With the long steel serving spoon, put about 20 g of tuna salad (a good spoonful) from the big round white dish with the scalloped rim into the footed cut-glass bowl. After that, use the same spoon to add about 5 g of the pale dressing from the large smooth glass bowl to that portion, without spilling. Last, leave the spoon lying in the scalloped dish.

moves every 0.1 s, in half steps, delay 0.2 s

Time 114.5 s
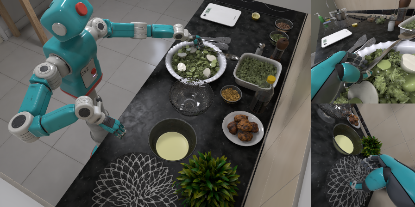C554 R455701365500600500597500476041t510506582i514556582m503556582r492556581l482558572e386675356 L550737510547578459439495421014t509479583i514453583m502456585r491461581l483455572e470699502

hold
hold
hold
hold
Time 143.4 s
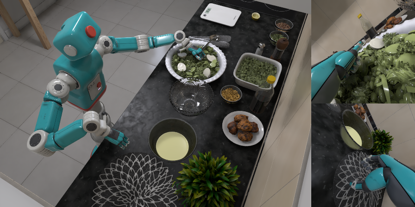C554 R455723365500600500597500476041t510506582i514556582m503556582r492556581l482558572e388704356 L546741486526585455417544535000t543437552i515468540m503467541r492464554l481470538e470721503

Li501499497m500499496r500502496l500500498
Lm500499496r500501496
Li500499497r500501496
Lm500498496r500501496l500500498
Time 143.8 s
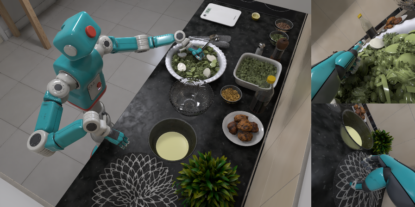C554 R455723365500600500597500476041t510506582i514556582m503556582r492556581l482558572e388704356 L546741486526585455417543535000t543437552i515468539m503468539r492467549l481470537e470721503

Li500498498m500498496r500500496
Lr500500496
Lr500500497l500499499
Lr500500497l500499499
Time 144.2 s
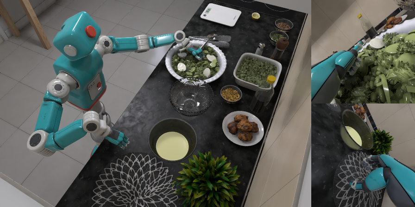C554 R455723365500600500597500476041t510506582i514556582m503556582r492556581l482558572e388704356 L546741486526585455417544535000t543437552i515469537m503469537r492467544l481470535e470721503

Lr500499497
Lr500499497l500499499
Lr500499497
Lr500499497l499500499
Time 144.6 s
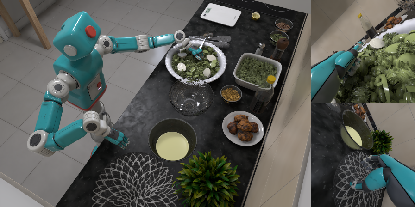C554 R455723365500600500597500476041t510506582i514556582m503556582r492556581l482558572e388704356 L546741486526585455417544535000t543437552i515469537m503470536r492467541l481470534e470721503

Lr500499497
Lr500499497l500499498
Lr500499497
Lr500499497
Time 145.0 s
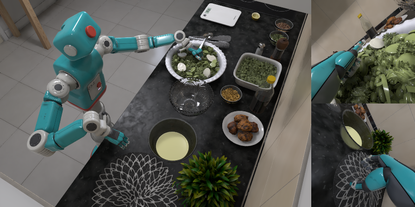C554 R455723365500600500597500476041t510506582i514556582m503556582r492556581l482558572e388704356 L546741486526585455417544535000t543437552i515469537m503470536r492468539l480470534e470721503

Lr499499497l500499498
Lr499499497
Lr500499497
Lr500499497
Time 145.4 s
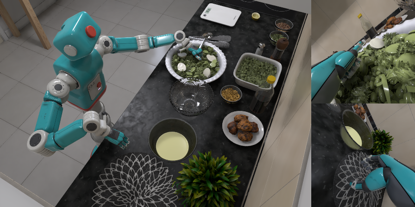C554 R455723365500600500597500476041t510506582i514556582m503556582r492556581l482558572e388704356 L546741486526585455417544535000t543437552i515469537m503470536r492470537l481471533e470721503

Lr500499497
Lr500498497
Lr500498497
Lr500498497
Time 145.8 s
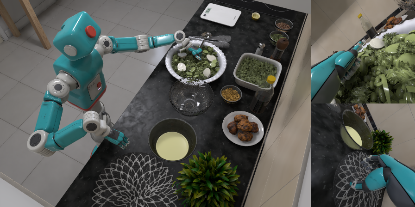C554 R455723365500600500597500476041t510506582i514556582m503556582r492556581l482558572e388704356 L546741486526585455417544535000t543437552i515469537m503470536r492471535l481471533e470721503

hold
Lr500498497l499499499
hold
hold
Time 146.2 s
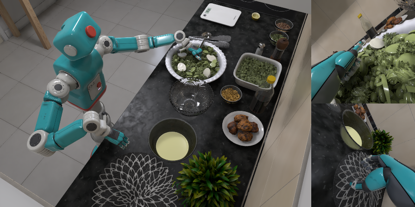C554 R455723365500600500597500476041t510506582i514556582m503556582r492556581l482558572e388704356 L546741486526585455417544535000t543437552i515469537m503470536r492471533l481471532e470721503

Ll500499498
hold
hold
hold
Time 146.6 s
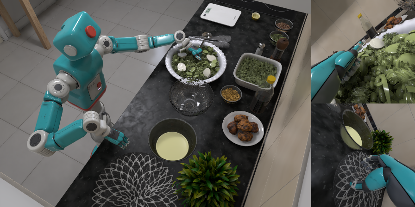C554 R455723365500600500597500476041t510506582i514556582m503556582r492556581l482558572e388704356 L546741486526585455417544535000t543437552i515469537m503470536r492471532l480471532e470721503

Lm500498499r499498498l500499499
hold
hold
hold
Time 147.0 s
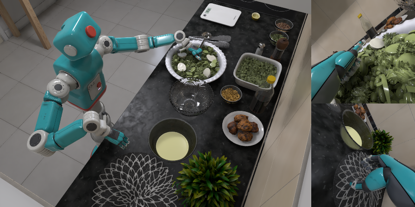C554 R455723365500600500597500476041t510506582i514556582m503556582r492556581l482558572e388704356 L546741486526585455417544535000t543437552i515469537m503470536r492471532l481471531e470721503

hold
hold
hold
hold
